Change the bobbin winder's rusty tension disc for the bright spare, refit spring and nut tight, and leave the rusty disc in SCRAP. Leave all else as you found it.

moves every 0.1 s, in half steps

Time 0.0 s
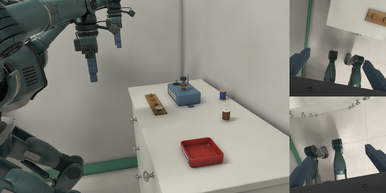C520 R456545428501600500519500402110e431502357 L465533521500600500519500402110e403492560

hold
B504499500
B516495500
B531491500
B543487500
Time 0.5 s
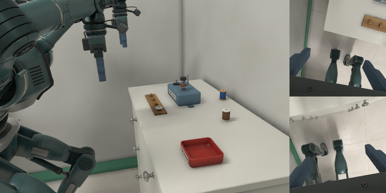C520 R465544427501600500519500402110e438502356 L475533520500600500519500402110e410492559

B551485500
B552484500
B548485501
B539488501
B527492500
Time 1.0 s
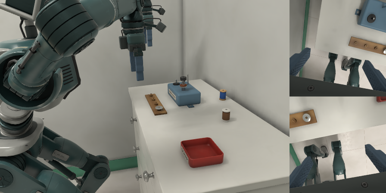C520 R492545424501600500520500402110e465502354 L502533517500600500519500402110e438492556

B512497500
hold
hold
hold
hold
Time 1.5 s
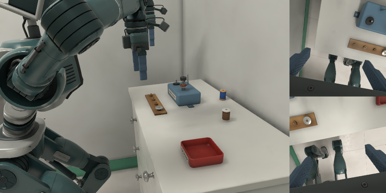C520 R493545424501600500520500402110e468502353 L503533517500600500519500402110e440492556

hold
hold
R513500515500536500460 L494500534
R528502532500574500460 L489500570
R532502540500584500460e516474542 L487500593
R534502538500586500460e511468544 L484500599
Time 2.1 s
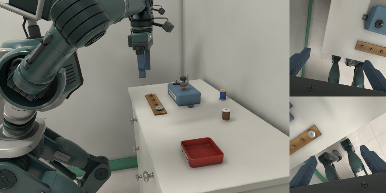C520 R497545429501600500484500401090e471499360 L501533527500600499519499402110e436495563

R532500537498586499460e510472546 L485500589
R532502537498586499467e512476547 L487500573
R534502538500584500500e510478546 L494500541
R532502537500584500500e509478547 L499500512
R533502536501586498500e508480549
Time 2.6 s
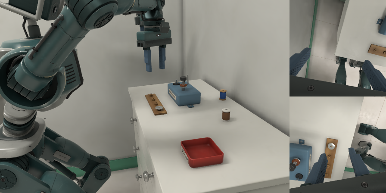C520 R507545441500600499412500452044e474492373 L498533546500600499519499402110e430498570

R534502538500584497500e507484550
R534502538498584499500e507486553
R534504538500586500500e507488553
R532504537501586498500e505490552
R532504537498586499500e504492554
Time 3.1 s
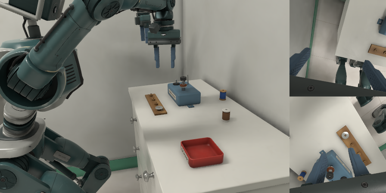C520 R516546450500600499403500524044e476488388 L498533546500600500519500402110e430498569

R532504537498586499500e505494556
R532504537501584498500e511506551
R532504537501584498500e515516547
R534506538500586500500e514518551
R534508538498586499500e517524551
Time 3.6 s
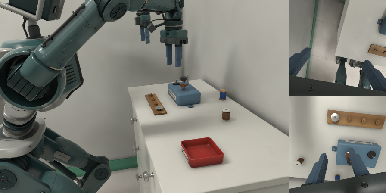C520 R525547462499600500460500591044e479490403 L498533546500600500519500402110e430498569

R532508537498584499500e515528549
R532510537498584499500e515534549 L500500500
R532512534498586499500
R528520532500586497500
R523524525500580497500e511532539
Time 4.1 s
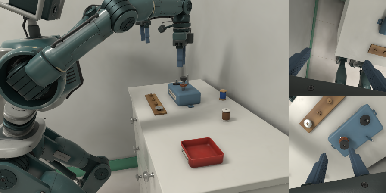C520 R534551472500600500540500592044e482499418 L498533546500600500519500402110e430498569

R513516515500548500500e508526519
hold
R500498500500502500500
hold
hold
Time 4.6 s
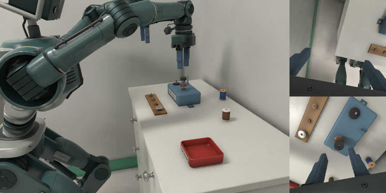C520 R536553474500600500559501581044e483502420 L498533546500600500519499402110e430498569

R500518503
R501536506
R502544504
R500542503
R499542502
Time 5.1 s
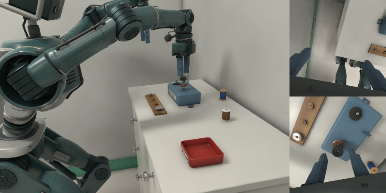C520 R536561475499600500559501581044e485505420 L498533546500600500519499402110e430498569

R500542500
R501526498
R500508500
hold
hold
R500500500500500500460
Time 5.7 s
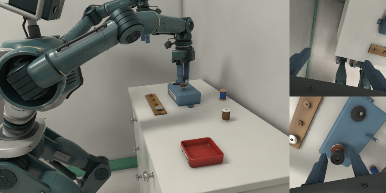C520 R536567475500600500559501581044e486507419 L498533546500600500519499402110e430498569

R500500500500500500460
R500500500500500500462
hold
hold
hold
